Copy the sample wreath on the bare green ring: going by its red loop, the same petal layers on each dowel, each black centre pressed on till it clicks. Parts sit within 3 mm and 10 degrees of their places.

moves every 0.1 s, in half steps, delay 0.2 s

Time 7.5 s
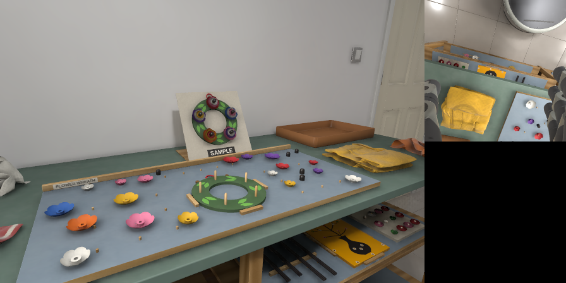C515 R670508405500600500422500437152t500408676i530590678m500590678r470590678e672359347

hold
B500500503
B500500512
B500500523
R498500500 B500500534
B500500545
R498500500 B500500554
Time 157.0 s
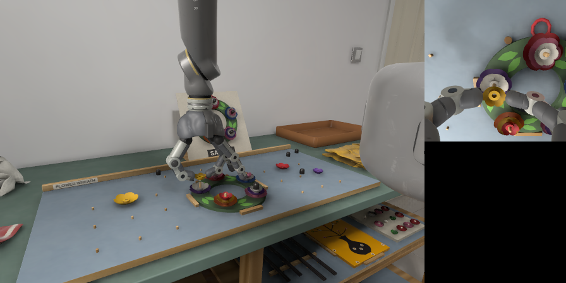C515 R492564401500600500592500539028t500472658i530607669m500523660r470608670e500419338

R500508498
R500508500
R500506500
R502504500
R502504500
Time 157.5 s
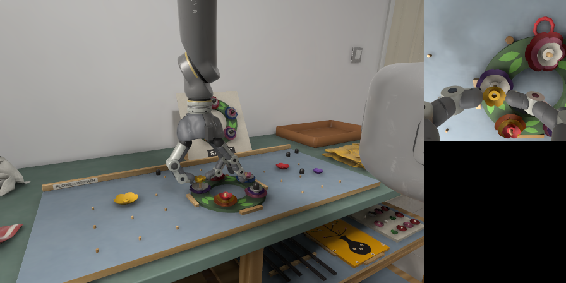C515 R492566400500600500592500539028t500472658i530607669m500523660r470608670e500420339

R500504500
R500506500
R500506500
R500506500
R500506500
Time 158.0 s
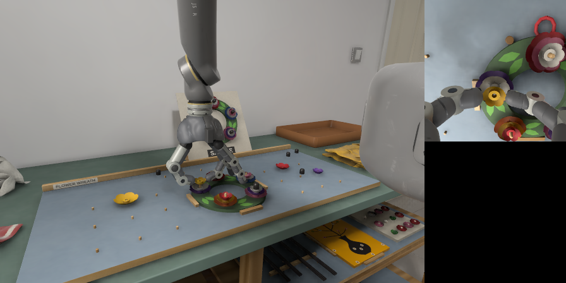C515 R492568400500600500592500539028t500472658i530607669m500523660r470608670e499421340

hold
hold
hold
Rt500501499m500498499
Rt500500499m500499500
Rt500498500m500502500
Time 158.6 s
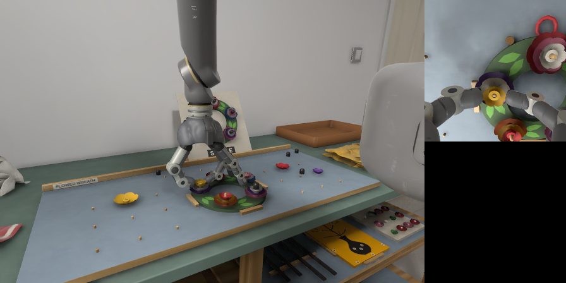C515 R492568400500600500592500539028t500472658i530607669m500523660r470608670e499421340

Rt500497500m500503500
Rt500497500m500504500
Ri500501499r500501499
Rt500499500i500509494r500509494
Ri500511493m500501500r500513491
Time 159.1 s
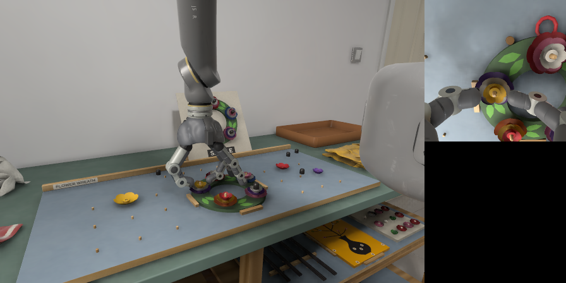C515 R492568400500600500592500539035t500469657i530607669m500527660r470608670e499421340

R500492500i500510493r500513491
R500480500i500508494r500508493
R507474507i500507495r500504496
R524478522500502500500i500505496r500504497
R544484542t500501500i500503498r500503497
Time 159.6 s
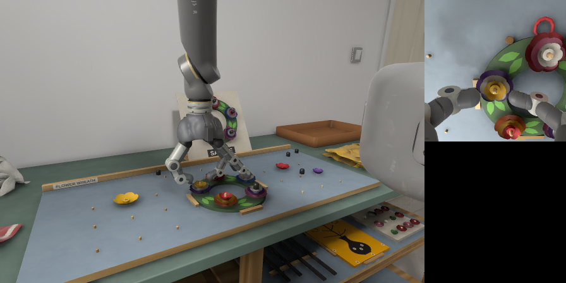C515 R492565401500600500592500539036t500468657i530622659m500528660r470620661e500419339

R563488562500504500500r500505496
R577494575e527512553
R587498582498504500500e531520561
R588498586500506500500e538520566
R588500586500506500500e542522566
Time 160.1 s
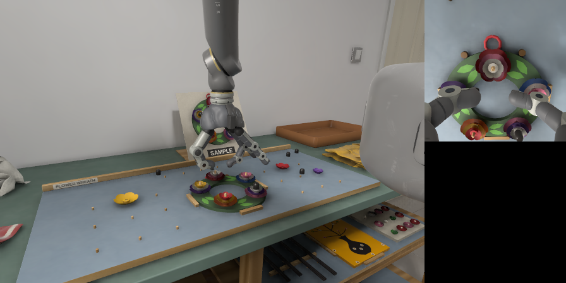C515 R510562418500600500593500536036t500469657i530625657m500528660r470625657e508420351

R589500584500506500500e544526564
R590500587500506500500e547528561
R590498587502506500500e551532561
R590500587502508500500e553536559
R588500586502508500500
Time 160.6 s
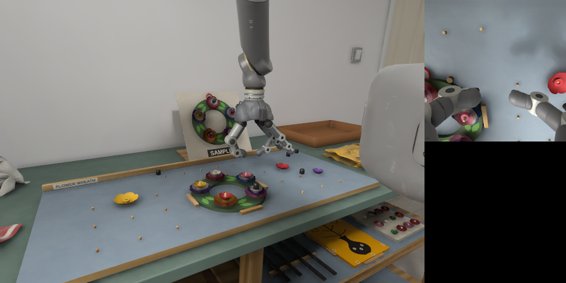C515 R535562443500600499595500531036t500469657i530625657m500528660r470625657e520428370

R588500586502506500500
R589500584502504500500
R589504584502504500500
R583508580502504500500
R572516571502504500500
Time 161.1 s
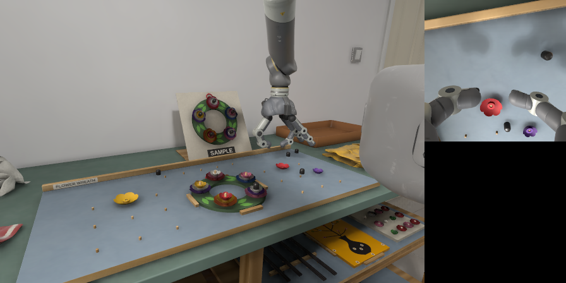C515 R560562467500600500597500525035t500469657i530625657m500528660r470625657e538442386

R551522553502504500500
R529526529
R511520511
hold
hold
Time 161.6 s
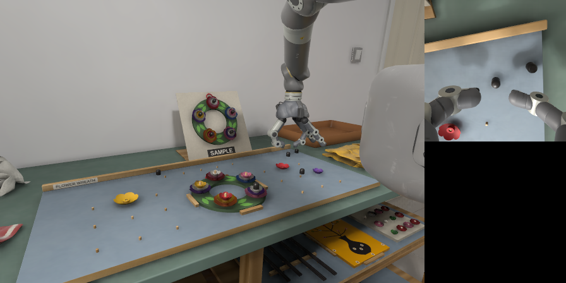C515 R573568479500600499597500523036t500469657i530625657m500528660r470625657e550456393

R498500500
hold
R500510500t500505501m500495500
R500524500
R500534500m500495499
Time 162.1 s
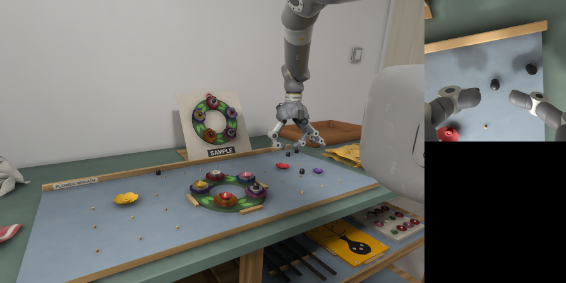C515 R573570479500600500597500523032t500471658i530625657m500526660r470625657e550456393

R500532500t500504500m500497500
R500520500t500500499i500499501m500497499r500498502
R502510500t500501499i500500499m500499500r500499500
Rt500500499i500499500m500498499r500499501
Rt500501499i500496503m500497499r500497503
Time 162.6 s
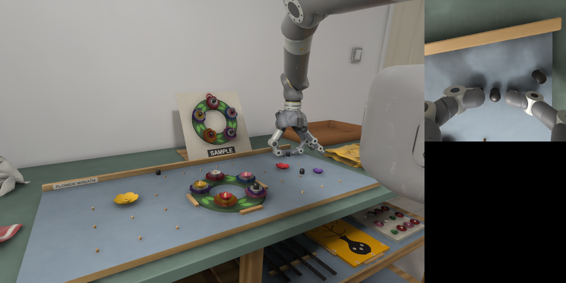C515 R573576479500600500597500523024t500474658i530624658m500522660r470624657e551461394

Rt500501500i500501499m500501500r500504496
Rt500505501m500496501r500503497
Rm500496501
Rt500505500
Rt500504500m500495500
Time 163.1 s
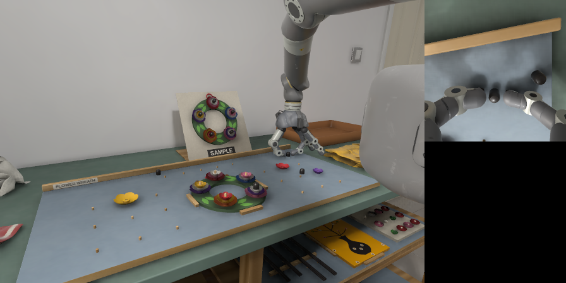C515 R573576479500600500597500523017t500478658i530624657m500518660r470624657e551461394

Rt500504500m500495500
Rt500499499m500499499
Rt500500498i500498502m500497497r500496503
Rt500501498i500495504r500493506
R500492500t500503499i500494505m500496499r500493506
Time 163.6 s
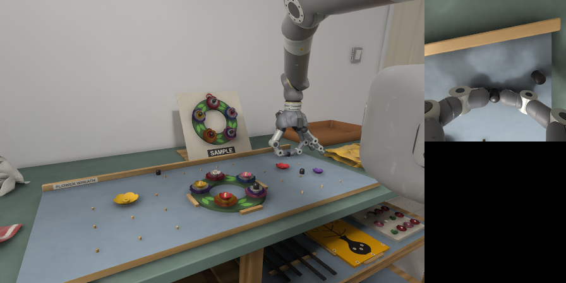C515 R573576479500600500597500523012t500480658i530624657m500515660r470624658e551461394

R500478500i500493506r500492506
R495462493500498500500i500494505r500492506
R488450481500490500500i500493505m500496498r500492506
R471448463500482500500i500492505r500492505
R451458439498478500500i500492505
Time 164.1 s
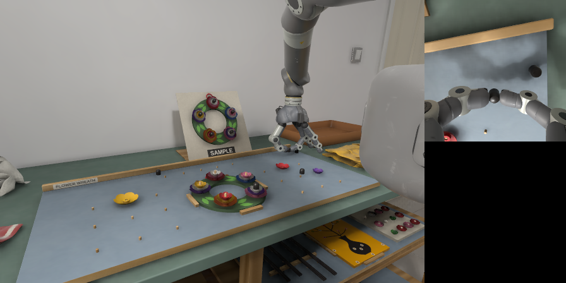C515 R572568477500600501597500526011t500481658i530615665m500515660r470612667e549453392

R437472422498474498500
R428484411498472498500i500496503r500498501
R424492407498470500500e444434449
R424498405498468500500
R424500405498468500500
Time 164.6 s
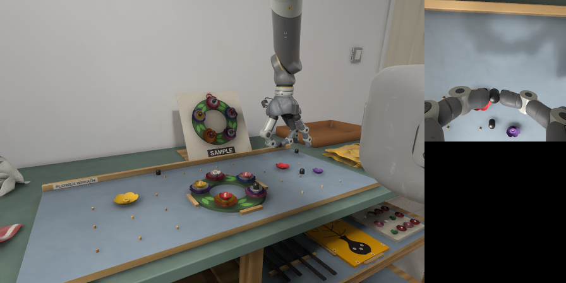C515 R555561456500600501587500550011t500481658i530606670m500515660r470606670e535431380

R424500405498468500500
R424502405498468500500
R426502407498470500500
R432504413498474500500
R442506426498476500500
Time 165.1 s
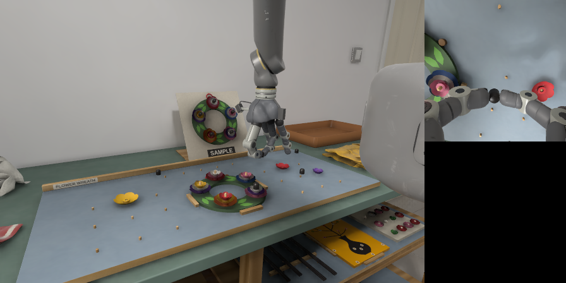C515 R533561429499600501567500574011t500481658i530606671m500515660r470605671e525417365

R459512448498482500500
R477516470498488500500
R489514487498494500500
R496506496
hold
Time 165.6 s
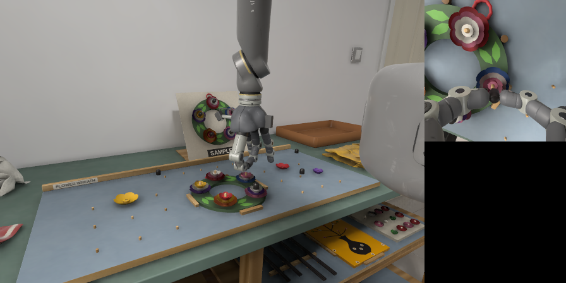C515 R524564416500600500555500583011t500481658i530606671m500515660r470605671e521414360

hold
R500504502
R500508502
R500510500
R500508500
R502506500
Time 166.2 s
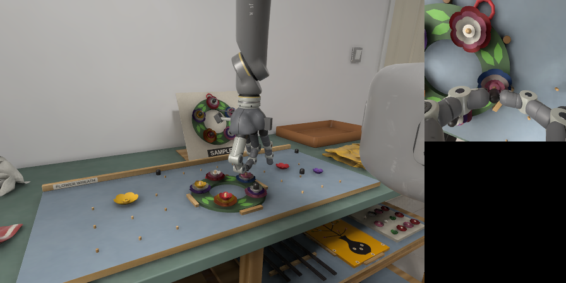C515 R523566416500600500555500583011t500481658i530606671m500515660r470605671e521415361

R502504500
R500506500
R500506500
hold
hold
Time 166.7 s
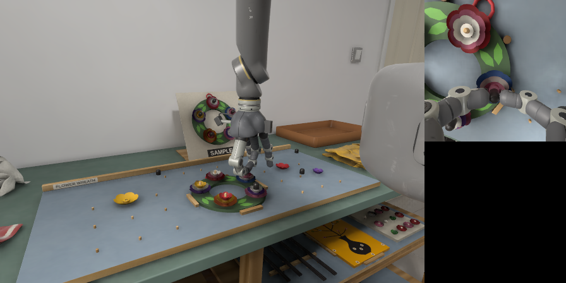C515 R523567416500600500555500583011t500481658i530606671m500515660r470605671e521416361

hold
Rt500501500m500498499
Rt500501500m500499500
Rt500498500m500502500
Rt500497500m500503500
Rt500495500m500504500
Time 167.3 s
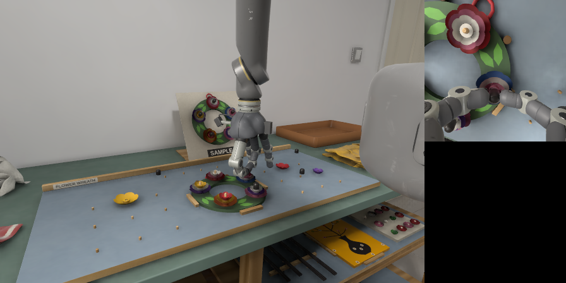C515 R524568417500600500555500583012t500480658i530606671m500515661r470605671e521416362

Rt500495500i500505497m500505500r500505497
Rt500498500i500512492r500512492
Ri500514490m500503500r500513491
Ri500512491r500512491
Ri500508493r500509493
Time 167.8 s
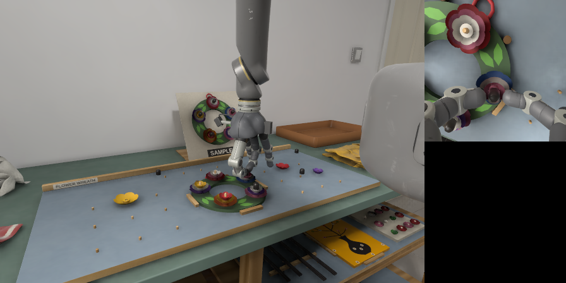C515 R524567417500600500555500583022t500476658i530615664m500521660r470615665e521416361

R500496500i500505496
R500488500i500503497
R502482502r500502499
R507480507
R511484513
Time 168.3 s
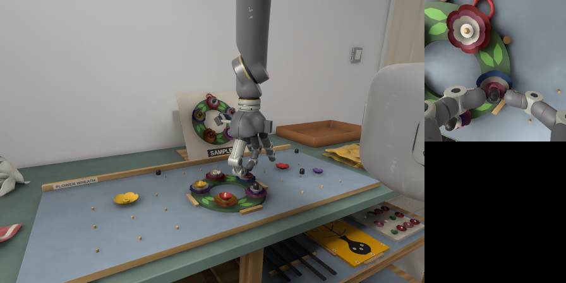C515 R523566417500600500556500583023t500476658i530624658m500522660r470624658e522415360

R514490519
R512498517
R507506511r500502498
R504512504
R502514502
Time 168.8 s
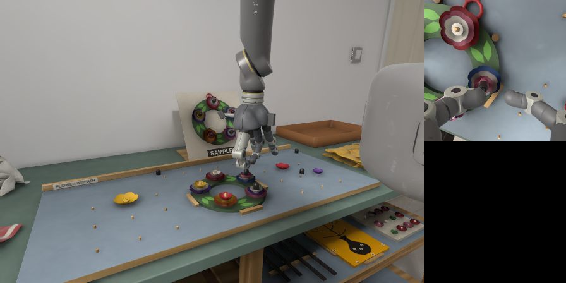C515 R526563420500600500556500583023t500476658i530624657m500522660r470623658e523415362

R500514502
R500518500
R502520500t500499502
hold
Rt500498504
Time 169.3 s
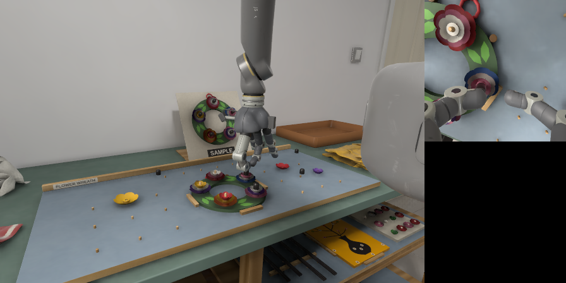C515 R526565420499600499555501583022t500477655i530624657m500522660r470623659e524416363

Rt500498505
Rt500498506
R502508502t500497506
R502496502t500497507
R505486507
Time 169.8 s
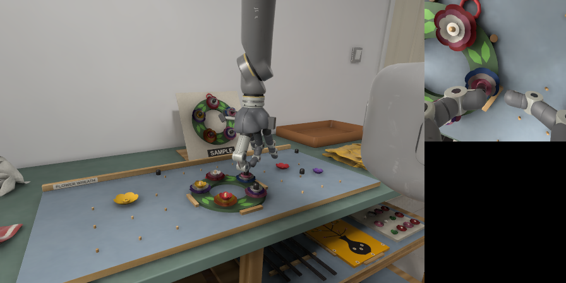C515 R527565421499600499555501583022t500477656i530624657m500522660r470623659e524416363

R511478513
R526478528t500500499
R544484550t500502497
R560492572
R571496585t500501498
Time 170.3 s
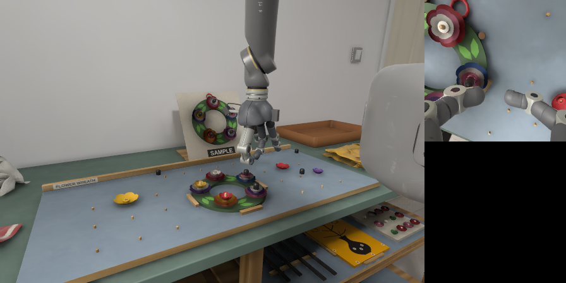C515 R532560428500600500555500583024t500475660i530624657m500522660r470623659e527415365

R576498589
R576498589t500500499
R576500591
R578500591
R580500592e548560547
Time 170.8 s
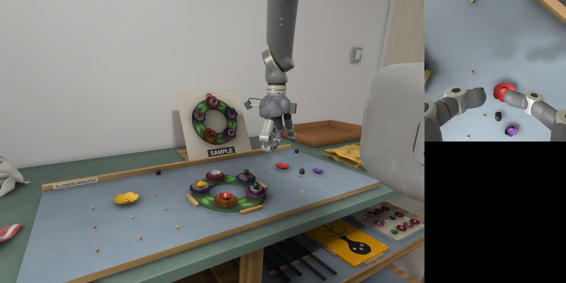C515 R553559452500600499555501583023t500476658i530624657m500522660r470623659e539426379

R578500591
R574504587
R571506583
R564512574
R551520561
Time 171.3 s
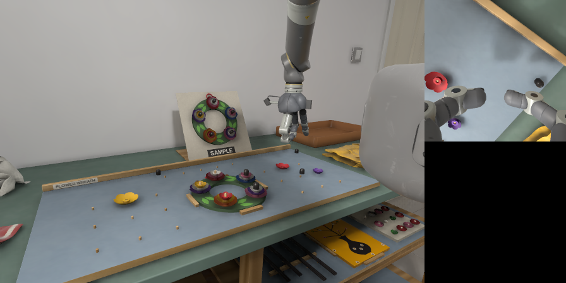C515 R574560477500600499555501583023t500476658i530624657m500522660r470623659e555446392

R541526552
R529528537
R514530517
R501520506
R500508502
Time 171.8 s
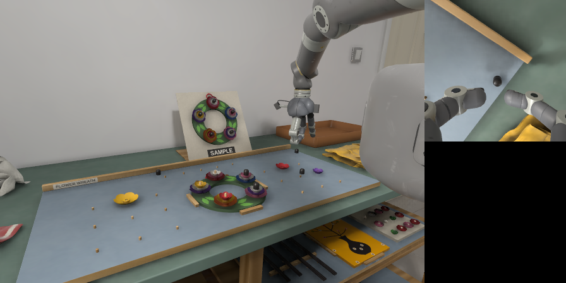C515 R584567489500600499555501583023t500476658i530624657m500522660r470623659e569468397

hold
hold
R498516502
R500532502
R502536500
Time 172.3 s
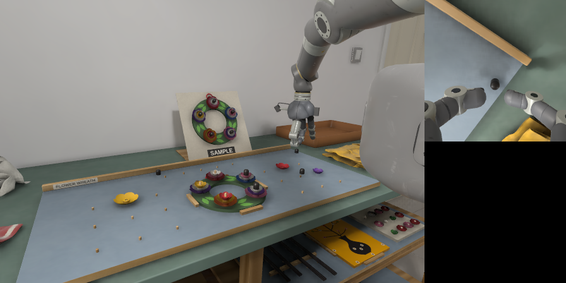C515 R584569489500600500556500583023t500476658i530624657m500522660r470623659e569470397

R500528500
R500516500
hold
R500500500
hold
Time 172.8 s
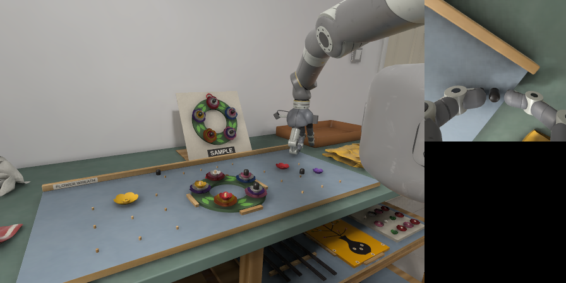C515 R584576490500600500555500583023t500476658i530624657m500522660r470623659e571476397

Rt500504500m500495500r500502498
Rt500505500
Rm500494500
Rt500504500m500494500
Rt500503500m500494500
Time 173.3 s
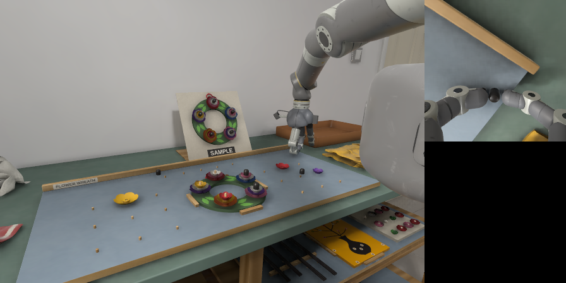C515 R584575490500600500556500583014t500480658i530624657m500517661r470622659e571476397

Rt500499499m500498498r500502498
Rt500500498i500496503m500497497r500499501
Ri500494505r500496503
R500498500t500503499i500494505m500496499r500495504
R500486500i500494505r500495504
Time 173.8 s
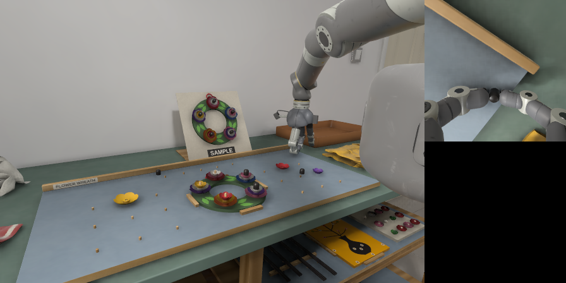C515 R584575490500600500556500583012t500480657i530620660m500515659r470619662e571476397

R498470498i500494505r500494505
R489454491i500493505m500496498
R476446480i500493505r500498502
R455452464i500492505
R438464448
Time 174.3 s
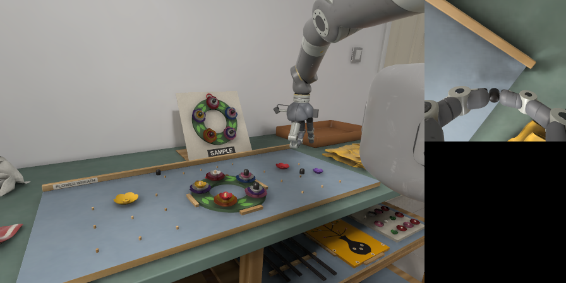C515 R581565486500600500556500583011t500480658i530611667m500515660r470613667e566463396

R423478437
R414488428
R409494423e421434459
R407496421
R407500421
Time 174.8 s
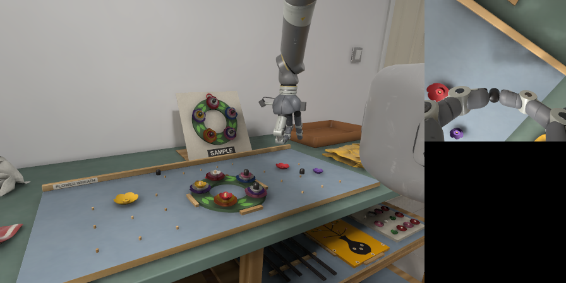C515 R560561469499600501556500583011t500480658i530606670m500515660r470611668e546438387

R407500421
R407500421
R407500423
R407500423
R407500423
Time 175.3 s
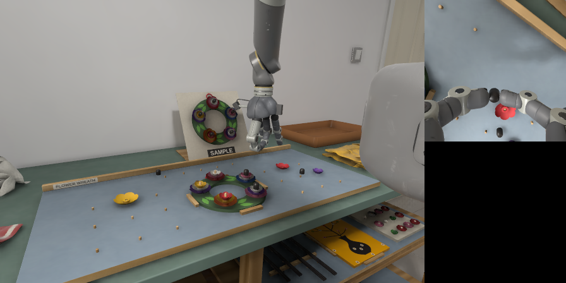C515 R534561447500600501556500583011t500480658i530606670m500515660r470611668e529426374

R407500421
R409502423
R418504432
R431508441
R451512459
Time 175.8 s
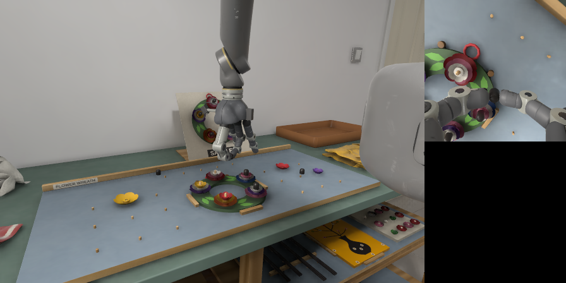C515 R509561426500600500556500583011t500480658i530606670m500515660r470611668e515420359

R474516478
R491514491
R498506498
hold
hold
